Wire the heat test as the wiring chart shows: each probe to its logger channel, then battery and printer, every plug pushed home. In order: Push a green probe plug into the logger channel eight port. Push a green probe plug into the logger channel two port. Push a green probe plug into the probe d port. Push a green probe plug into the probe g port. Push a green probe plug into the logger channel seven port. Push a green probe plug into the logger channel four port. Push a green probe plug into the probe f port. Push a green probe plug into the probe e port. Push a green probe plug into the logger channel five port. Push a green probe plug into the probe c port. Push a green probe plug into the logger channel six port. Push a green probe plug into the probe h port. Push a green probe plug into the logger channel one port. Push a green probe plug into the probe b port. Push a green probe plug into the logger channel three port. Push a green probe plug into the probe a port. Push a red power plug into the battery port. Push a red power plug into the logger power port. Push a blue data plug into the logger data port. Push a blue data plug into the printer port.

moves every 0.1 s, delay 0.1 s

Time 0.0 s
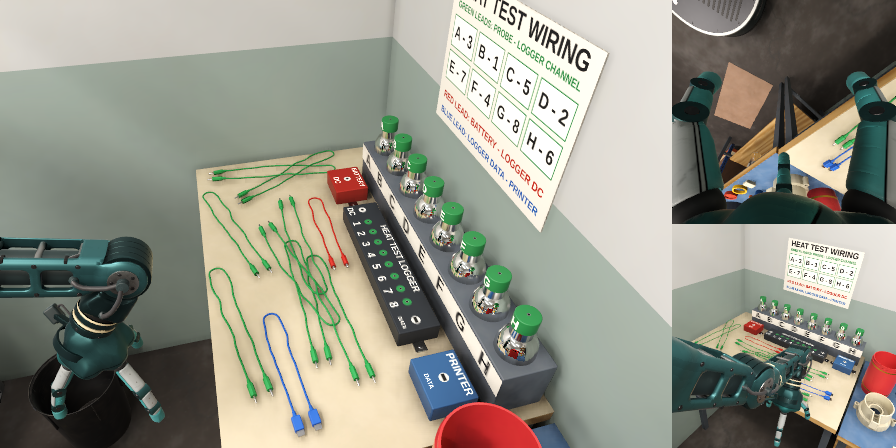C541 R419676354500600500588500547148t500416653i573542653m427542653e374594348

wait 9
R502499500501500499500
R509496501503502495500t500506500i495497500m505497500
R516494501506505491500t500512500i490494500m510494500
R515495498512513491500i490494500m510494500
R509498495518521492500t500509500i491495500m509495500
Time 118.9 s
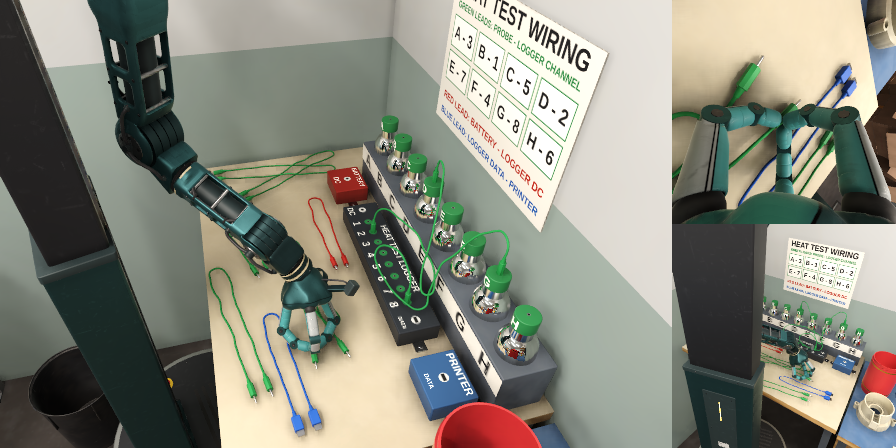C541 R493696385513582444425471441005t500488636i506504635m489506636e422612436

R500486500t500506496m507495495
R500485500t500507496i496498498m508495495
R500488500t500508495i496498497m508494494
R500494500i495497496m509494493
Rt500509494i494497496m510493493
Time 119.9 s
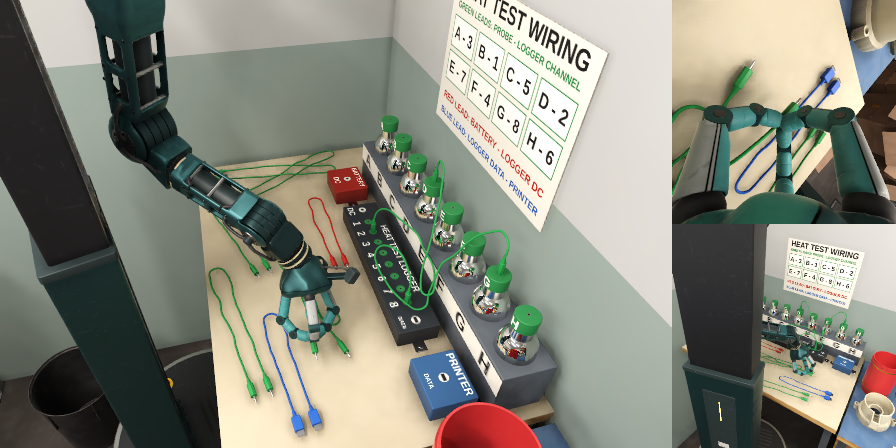C541 R493689385513582444425471441001t500489636i504502634m490506637e420611438

R502484506503502498500t500511491m514491488
R504477513507503497500t500512491i490494491m514491488
R506477521513505495500m515491487
R508480528517507493500t500513490i489493490m515490486
R509483533520509491500m516490486
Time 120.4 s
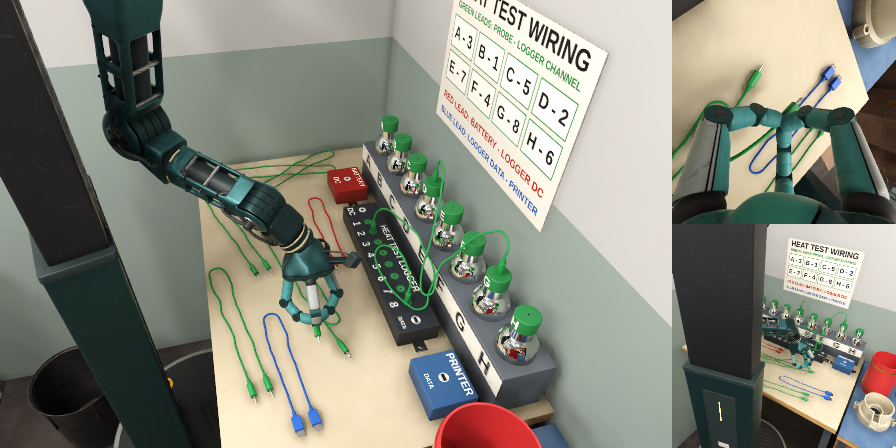C541 R495680393515588455419485443001t500489636i504502634m490506637e416610439

R509487535522511490500t500514489i488493489m516490485
R509490533523513489500i487493488m517489484
R510493532523514489500t500514488m518489483
R513495532522514489500t500515489i485492487m519489483
R519497531521511490500t500516488i485491486m520489482
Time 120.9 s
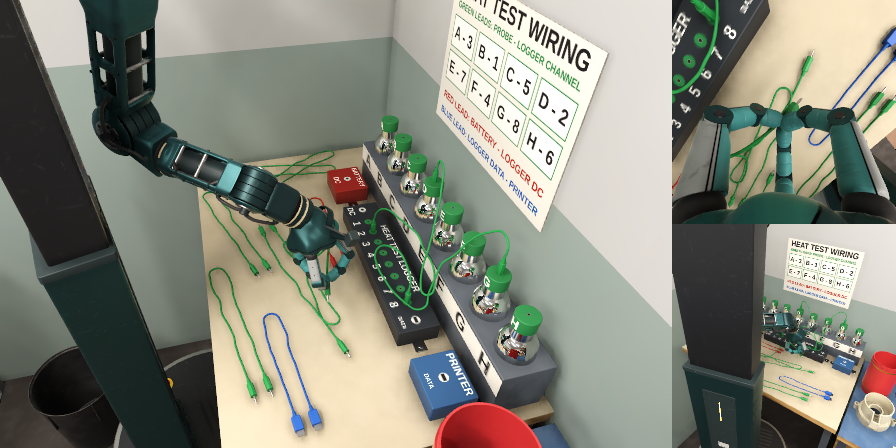C541 R502674414528596492409524467001t500489636i504502633m490506637e411609440

R526499529520507493500
R530498521521508495500t500517487i484491484m521488480
R528497509524513496500t500517486i483490483m522487479
R524495499526518496500t500518485m522487478
R522494492526520495500t500517486i484491484m521488480
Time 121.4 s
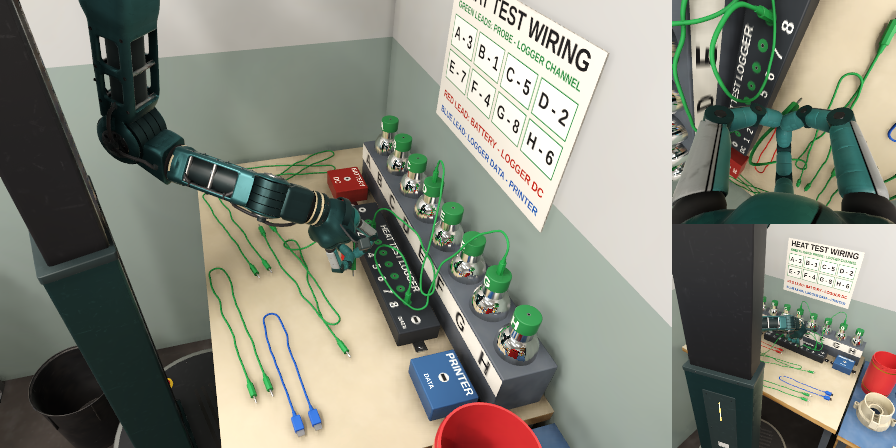C541 R515673423538590522408539497001t500489637i503502634m490506637e419611436

R523494488525520495500t500519485i482489481m523487477
R525496486523519495500t500519484i481489480m524486476
R528500487520517495500t500520483m524486475
R530508491515513496500i480488479m525486474
R528514495510509498500t500518485i482490482m522487478
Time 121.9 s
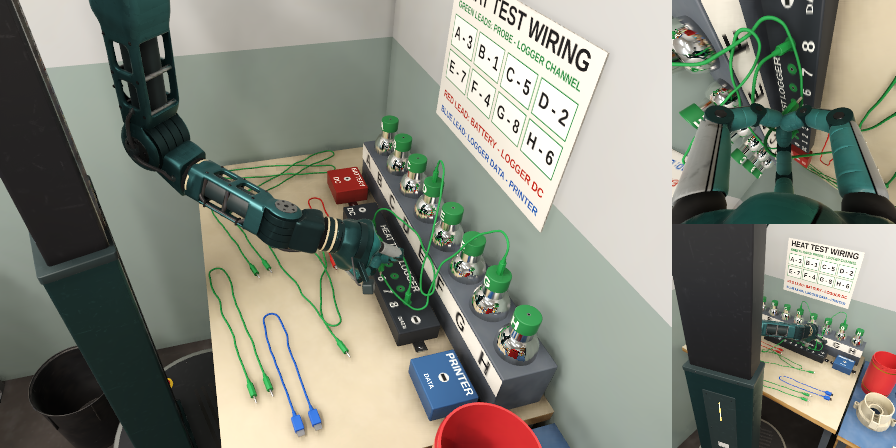C541 R529671418556572541419537545000t500490637i504502634m490506637e430613432

R520518500t500517487i483490484m521488480
R511516501501502500500t500519484i481489481m523487476
R504508501
Rt500516487i484491485m520488481
hold
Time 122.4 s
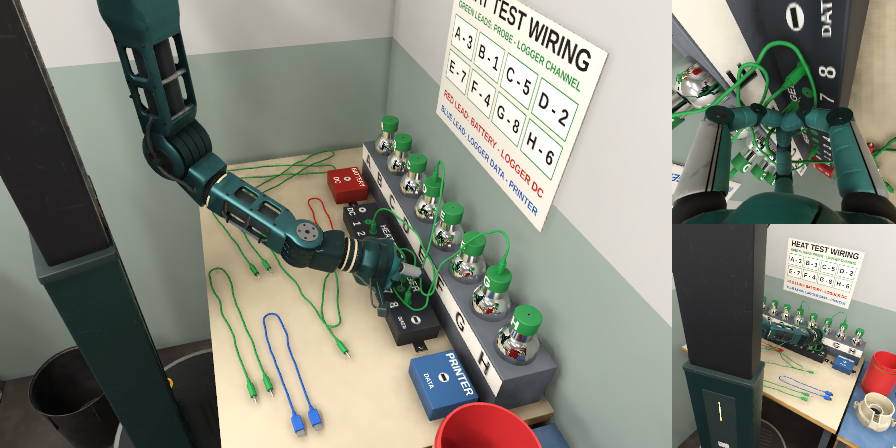C541 R537678418559569542422535552000t500490637i504502634m490506637e436614428

hold
R500501500
hold
R500503501
R500504501501500500500
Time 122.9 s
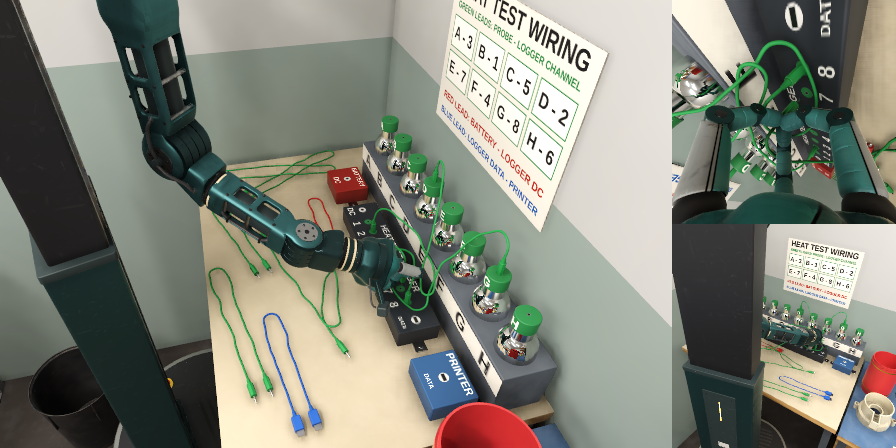C541 R537678418559569542422535552001t500490637i504502634m491505638e436614428

R499505500
R499507499
R500509500t500517486i483490484m521488479
R500509500t500519484i481489481m523486476
Rt500521482i479488478m525485473
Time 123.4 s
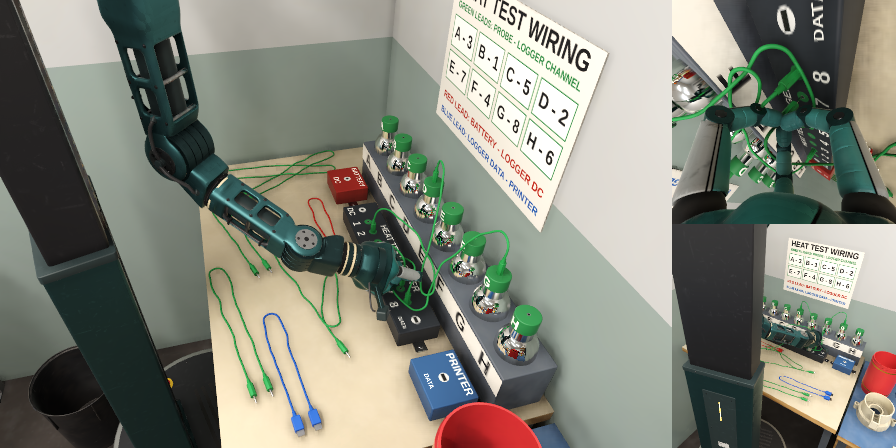C541 R537682418559568543422535552000t500490637i504502634m490506638e438614427

Rt500522481i478487476m526485471
hold
hold
hold
hold
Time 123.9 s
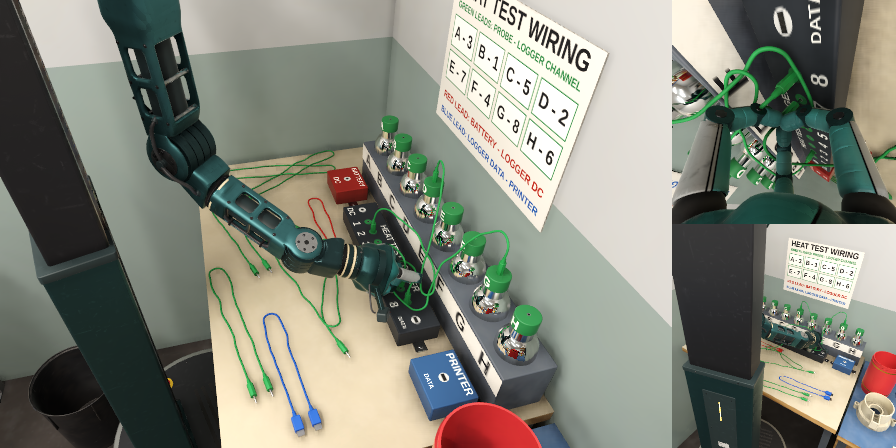C541 R537682418559568543422535552000t500490637i504502634m490506638e439614427

R499506500
R499510500
R499513499
R498514499
R498514500
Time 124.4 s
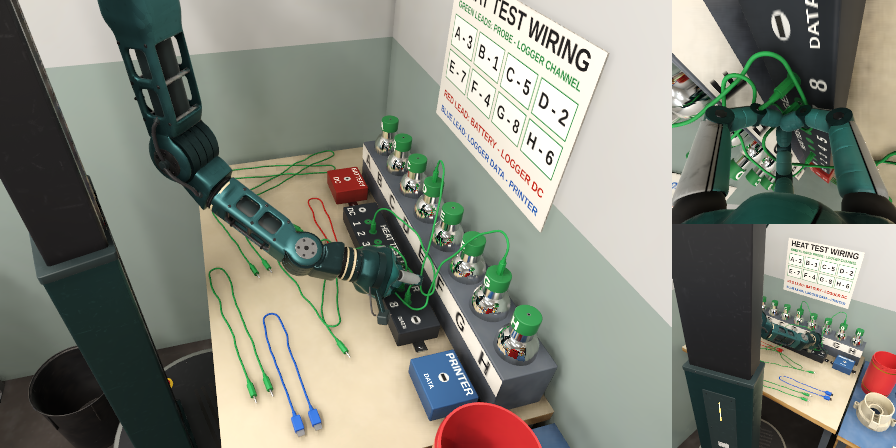C541 R537683418560567543423536552000t500490637i503502634m490506638e441613426

hold
R499505500
R498501500
R499498500
R499497499
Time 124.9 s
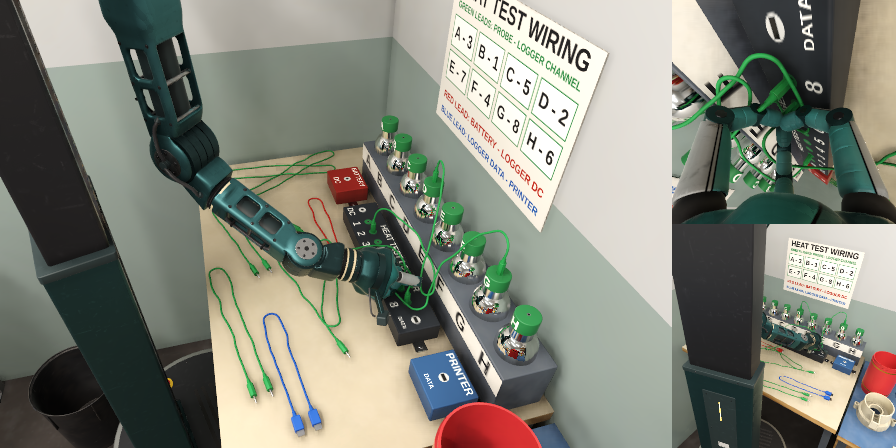C541 R537684418559569543422535552000t500490638i503502634m491505638e440614427

R499496499
hold
Rt500522480m526485470
hold
R500499499
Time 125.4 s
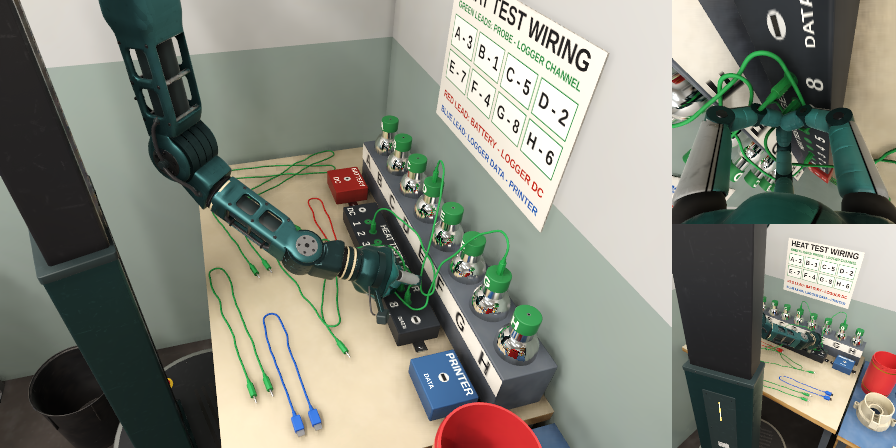C541 R537683418559568543422535552000t500490638i504502635m491505638e439614427

hold
Rm526485471
hold
hold
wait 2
Rm526485471
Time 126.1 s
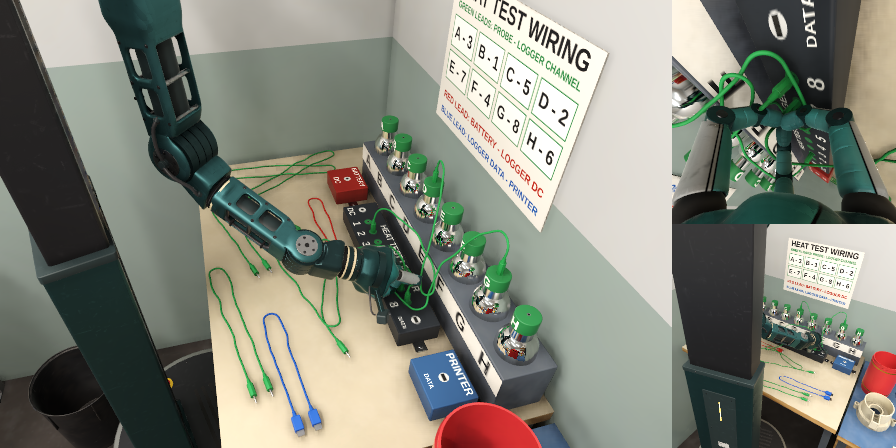C541 R537683418559568543422535552000t500490638i504502635m491505638e439614427

Ri477487474
hold
hold
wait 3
Rt500516485i483490481m521488478
R499501500t500504494i498499494m507496491
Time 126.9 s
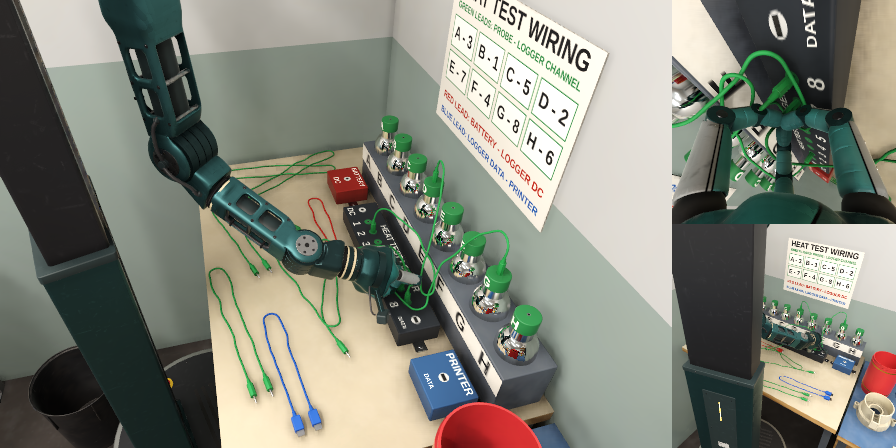C541 R537683418559568543422535552000t500490638i503502635m491505638e439614427

Rt500493498i510506500m495503498
Rt500491499i512507501m493504499
Rt500490501
R500500499t500493501i506504502
hold
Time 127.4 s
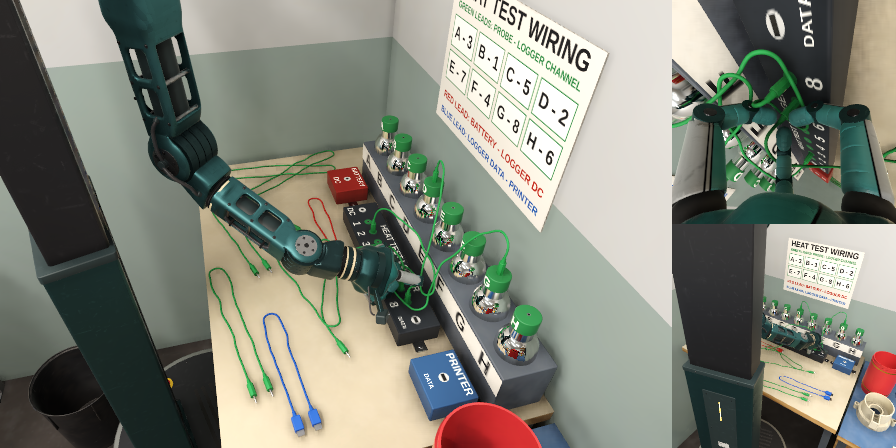C541 R536683418559568543422535552020t500480636i515509636m485509636e439614427

hold
hold
Rt500500501
Rt500501501
R500498499
R494490496500499500500t500501500
